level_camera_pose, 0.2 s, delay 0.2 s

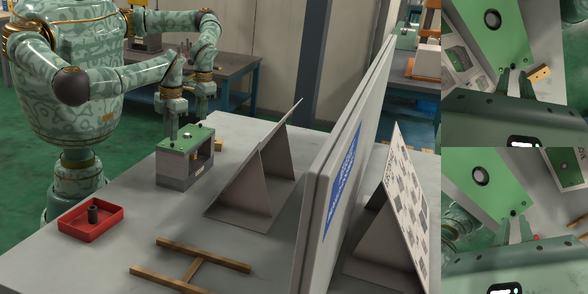R -121 506 1201, 1 100 -1, 63 -1 -78, 21. L -38 505 1386, 0 100 1, -51 -1 86, 21. Base. Camera 687, 2 41 91, 100 -5 0
R470626550501600499563499422021 L490626597500600501449499586021 B500500500

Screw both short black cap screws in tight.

R471628551501600499567499426021 L490630595
